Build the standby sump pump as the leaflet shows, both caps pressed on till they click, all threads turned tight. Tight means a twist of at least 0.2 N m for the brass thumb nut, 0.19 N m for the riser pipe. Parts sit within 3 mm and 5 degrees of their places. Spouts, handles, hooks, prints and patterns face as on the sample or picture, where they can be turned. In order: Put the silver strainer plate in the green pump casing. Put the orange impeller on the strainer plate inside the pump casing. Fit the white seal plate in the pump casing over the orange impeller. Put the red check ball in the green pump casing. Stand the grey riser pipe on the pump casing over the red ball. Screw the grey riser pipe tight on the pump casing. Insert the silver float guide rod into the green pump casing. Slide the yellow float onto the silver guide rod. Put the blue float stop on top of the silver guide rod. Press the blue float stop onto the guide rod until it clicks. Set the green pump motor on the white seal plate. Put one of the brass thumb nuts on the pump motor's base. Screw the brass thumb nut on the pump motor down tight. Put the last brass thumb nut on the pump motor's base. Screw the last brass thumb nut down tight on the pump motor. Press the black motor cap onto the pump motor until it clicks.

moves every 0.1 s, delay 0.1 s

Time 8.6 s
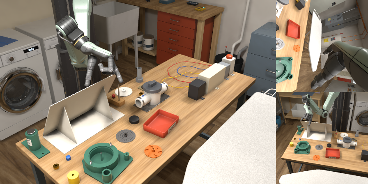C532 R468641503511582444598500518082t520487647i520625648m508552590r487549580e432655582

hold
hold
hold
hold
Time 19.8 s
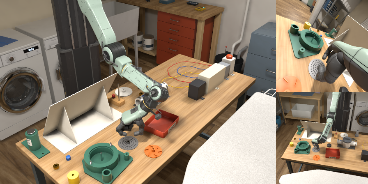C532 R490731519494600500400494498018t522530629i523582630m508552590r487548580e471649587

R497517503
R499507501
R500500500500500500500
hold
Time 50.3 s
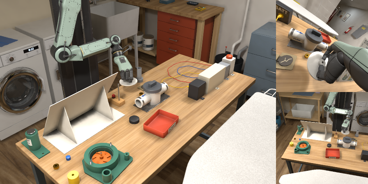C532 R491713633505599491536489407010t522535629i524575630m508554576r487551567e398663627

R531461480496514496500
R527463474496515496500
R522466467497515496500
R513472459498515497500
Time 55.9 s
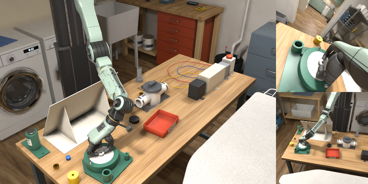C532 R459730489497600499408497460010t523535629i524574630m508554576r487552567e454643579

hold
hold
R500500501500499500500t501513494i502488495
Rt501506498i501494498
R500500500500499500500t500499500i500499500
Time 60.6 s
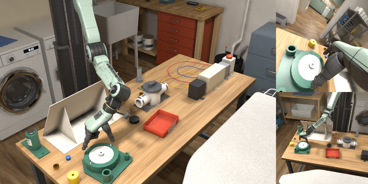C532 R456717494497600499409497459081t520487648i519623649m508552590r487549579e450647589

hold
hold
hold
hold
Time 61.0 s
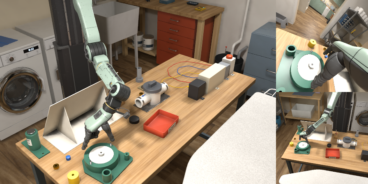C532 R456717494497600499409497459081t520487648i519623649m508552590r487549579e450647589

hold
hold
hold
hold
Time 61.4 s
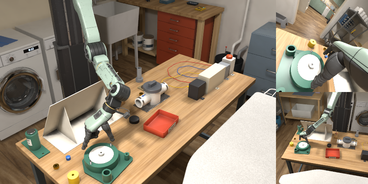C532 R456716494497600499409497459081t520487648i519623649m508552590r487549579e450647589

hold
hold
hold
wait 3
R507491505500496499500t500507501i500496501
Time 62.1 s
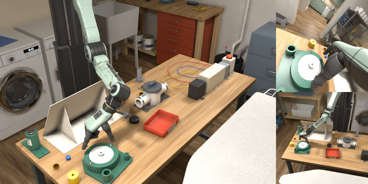C532 R456716494498600499409498458081t520488648i519623649m508552590r487549579e450647589

R516480510499493498500t500511501i500493501
R522472515499490497500t500513501i500490501
R526468517499487497500t500511500i500493499
R529464518499486496500t499511500
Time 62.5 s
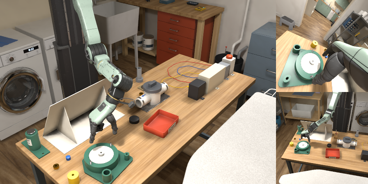C532 R465705499501600497416500446061t520501649i520611651m508552590r487549579e449653598

R531462519499486496500t499511500i500496499
R532462519499485496500t500511500i500494500
R532462519500485496500t500510500i500490500
R532461519500485495500t500509500i500489500
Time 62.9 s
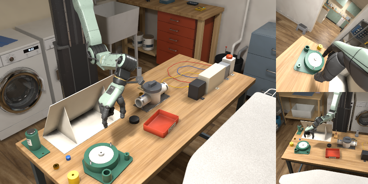C532 R479688507508600496430503429045t519514649i520604650m508552590r487549579e450656604

R532461519499485495500t500509500i500489500
R532461520499485496500t500509500i500490500
R532461520500485496500t500509500i500489500
R532464524500486495500t500508500i500489500
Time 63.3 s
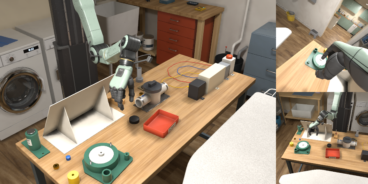C532 R495669517516599497450506413025t519526649i520589650m508552590r487549579e453656606

R531469530499487494500t500503499i500494499m500500499
R526479538499489493500t500499500i500499500m499500500
R522488545500491492500t500501500i500498500
R517498549500495492500t501506499i501493499m500500499
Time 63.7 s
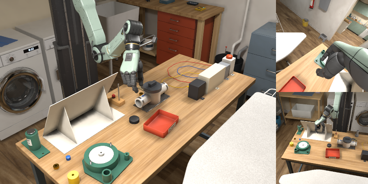C532 R506661532525597498464508407022t519527649i520585650m508552589r487549579e454659613

R512507551500498492500t500501500i500499500m501500500
R508513552500500492500t500501500i499500500
R506516552500501492500t499498501i499502501m500500501
R505518552501501492500t500499500
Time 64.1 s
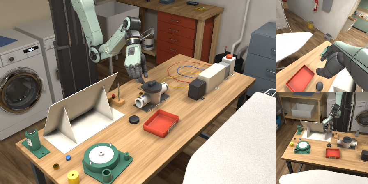C532 R511665554536593497466510407018t520530649i520583650m508552589r487549579e446665629

R505518552501501492500
R505518552501502492500
R506518551500502492500
R506518551500501492500
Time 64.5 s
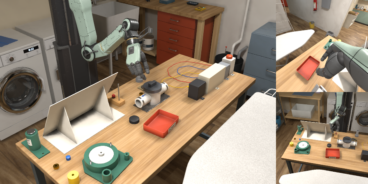C532 R514674580548588495465514408019t519529649i520583650m508552589r487549579e431669643

R506517552501501492500
R505517551501501492500
R505517549501501493500
R504517548501501493500
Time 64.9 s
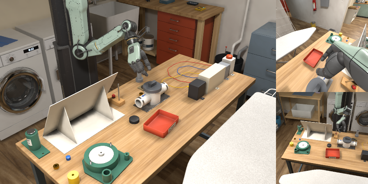C532 R517680599556583494464517408019t519529648i520583650m508552589r487549579e417669647

R503517546500501494500
R498519543500502495500
R488524541501503497500
R477526534501505500500
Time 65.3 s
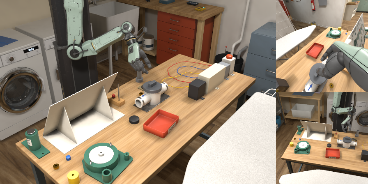C532 R514689620562578490461519410019t519529649i520583650m508552589r487549579e408667644

R466527522501507504500
R458527510501508508500
R454526500501508510500
R454524494501509510500
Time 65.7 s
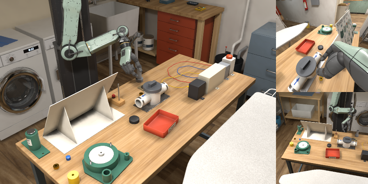C532 R498699624553583484451516414019t520529649i520583650m508552589r487549579e399665638

R453523492500509511500
R453523493500509512500
R453523493501509511500
R455523492501508511500
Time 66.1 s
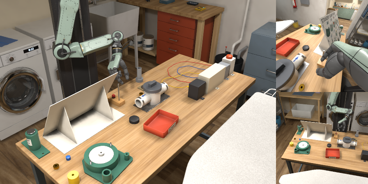C532 R474710621536591478437507423019t520529648i520583650m508552589r487549579e389662635

R459525492500508510500
R468526492500507508500
R484524493500504505500
R497518496
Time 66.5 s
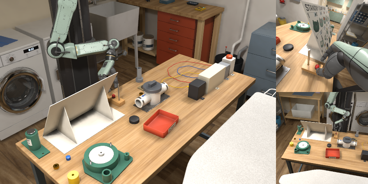C532 R462721617525594476430500428019t520529648i520583650m508552589r487549579e384660636

R501509498
hold
R500500500
hold
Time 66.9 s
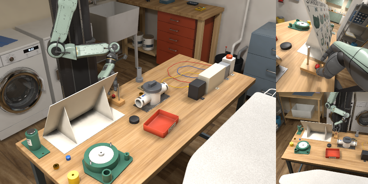C532 R463723617525594476430500428019t520529648i520583650m508552589r487549579e384660636

R501502500
R503508499
R504512498
R503513497
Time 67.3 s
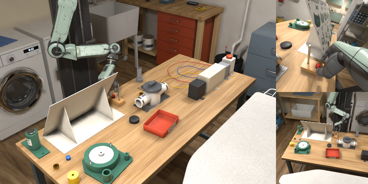C532 R464726616525594476430500428019t520529648i520583650m508552589r487549579e385661637

R502511497t500502500i501495499
R502507498t500505500i501493500
R501504499
Rt500504500i500495500
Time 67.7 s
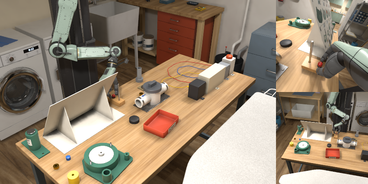C532 R464729616525594476430500428012t520533649i521577650m508552589r487549579e386661638

Rt500504500i501494500
Ri501494500
Rt500501499i500498499
Rt500504499i500496498m500500498r500500499
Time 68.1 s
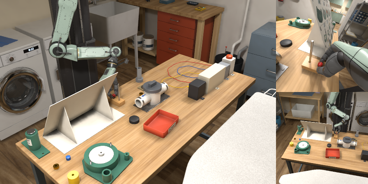C532 R465729616525594476430500428009t520534649i521573650m508552590r487549579e386661638

Rt501508498i501493497m500499496r500500496
R500496500t500505499i500497499
R500485500t500503499m500500496r500500496
R502475501m500500496r500500497
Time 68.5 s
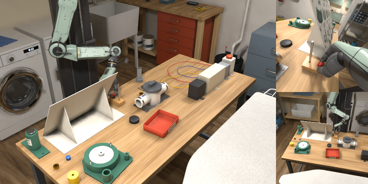C532 R465725616525594476430500428008t519535648i521573650m508552585r487549575e386661638

R507471503499498500500r500501497
R517474507496495498500t501505499i501496499m500500497r500501497
R532481514494491496500t501506499i501495499m500500497r500501497
R544487518492488495500t501507499m500500496r500501497
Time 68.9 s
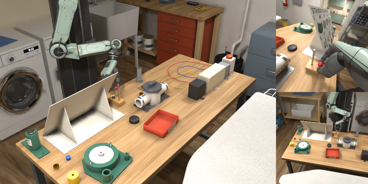C532 R472715619530592474436498423008t520535648i521572650m508552581r487550571e390662635

R548488518491487494500t500505499r500501497
R548486513492488494500t500504499i500496499m500501498
R546482501494489495500i500495498m500502498
R541478487496491496500t501506499i501494498
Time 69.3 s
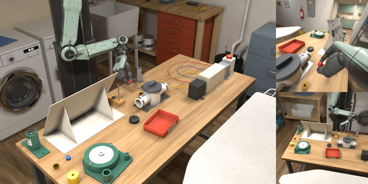C532 R494709623541586469451493413008t519536648i521573650m508553578r487551569e403666637

R530476472499495498500t501507498i501493498m500501498r500501499
R521475463502499500500t501509498i501493498
R515476459503501500500
R512477458503502501500i501491498
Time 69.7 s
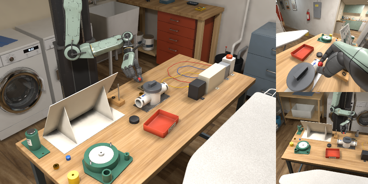C532 R505698609543586473454495411008t520536648i521572650m508554576r487552568e407667644

R511478457503502501500
R511477455503502501500
R511476453504503502500
R512474452504503502500
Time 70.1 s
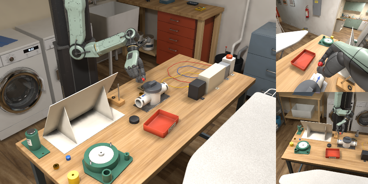C532 R510687587539589478451500413008t520536648i521572650m508554576r487552568e419669647

R513474451504502502500
R513475451504502502500
R512475451504503502500
R512475451504503503500
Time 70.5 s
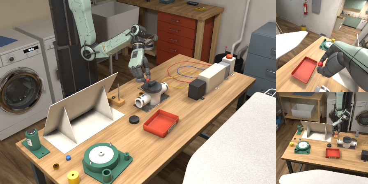C532 R516676566536592483449505414008t520536648i521572650m508554576r487552568e439668639

R512475452504503503500
R512475452504503502500
R512475452504502502500
R512474451504502502500
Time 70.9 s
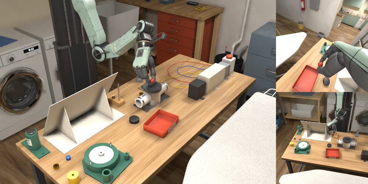C532 R520667548532594488446508416008t520536648i521572650m508554576r487552568e457661623

R509478451504502502500
R505483449504502502500
R497493448
R489504449501501501500
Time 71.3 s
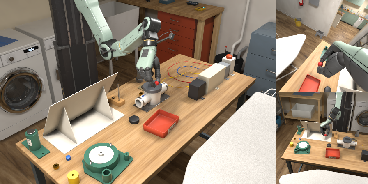C532 R522660526529595494444512418008t520536648i521572650m508554576r487552568e467650606

R480515454499500501500
R474523460498499500500
R471530465497499500500
R470532468497499500500
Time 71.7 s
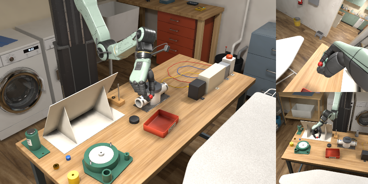C532 R512669507528596493444510418008t520536648i521572650m508554576r487552568e462650599

R469533469496499499500
R469533469496498499500
R468534469497498500500
R469534469497499500500
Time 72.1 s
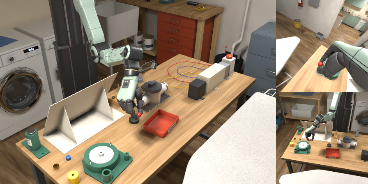C532 R498683493529595491447508416008t520536648i521572650m508554576r487552568e453652597

R469533469496499500500
R469533469496499499500
R469533469497499499500
R469533469497499500500
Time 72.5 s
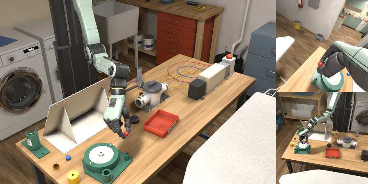C532 R485697479529595488448505414008t520536648i521572650m508554576r487552568e447651593

R469533469496499500500
R470533469496499500500
R473532473497499500500
R478530478497499500500
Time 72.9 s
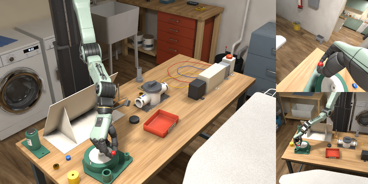C532 R470712464529594485450502413008t520536648i521572650m508554576r487552568e443646584

R483529484
R490526491498500500500
R496520497
R500511501
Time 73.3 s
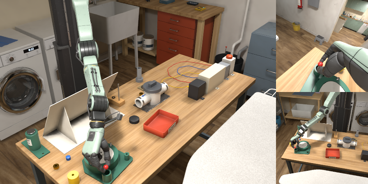C532 R466721460530594483451500413008t520536648i521572650m508554576r487552568e441640577

Rt501507499i501493498
Rt501504500i501496499
Rt501503499i501497499m500500502r500499501
R501501501m500500503r500499502
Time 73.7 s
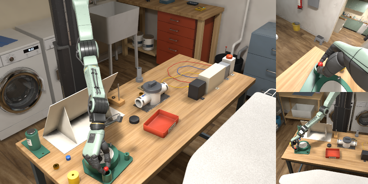C532 R467722460529594483451500413008t520535649i522573650m508554577r487551568e442640577

R501502501i500497499m500499503r500499503
R501503502m500499503
R501504502
R500505501
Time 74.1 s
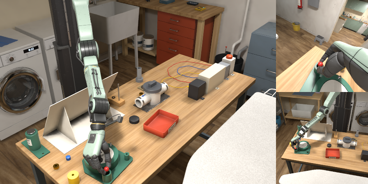C532 R467724461529594483451500413008t520535648i521573650m508553580r487551571e442640577

R500503500
hold
hold
R500501500500499500500t500502500i500498500
R500501500500498500500t500501500i500499500
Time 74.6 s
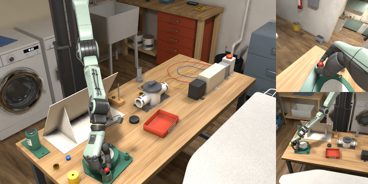C532 R467724461529594483451499413008t520535648i521573650m508553580r487551571e442639576

Rt500499500i500501500
hold
Rt500499500i500502500
Rt500499500
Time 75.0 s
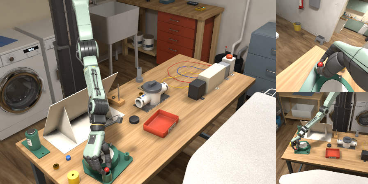C532 R467724461530594483452499412010t520534648i521573650m508553580r487551571e442640577

Rt500495500i499506500
Ri499507500
Rt501497500i499508500
Rt500501500m500500501r500500501
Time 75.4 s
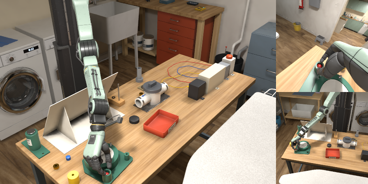C532 R467724461530594483452500412017t520529648i521578650m508553580r487551571e442640576

R500498499t500501500i499503500m500500503r500499505
R501489500t500497500i499505500m500501504r500499506
R502476502t499493500i499507500m500501505r500499506
R507466506501503500500t500493500r500499504
